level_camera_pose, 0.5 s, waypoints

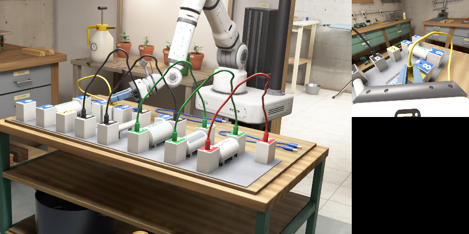R -199 457 1778, -92 34 -20, -22 0 98, 13. Base. Camera 1424, 2 28 96, 100 -6 0
R450614694408534480478500598013 B500500500

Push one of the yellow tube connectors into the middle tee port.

R450617694409537479478499597000
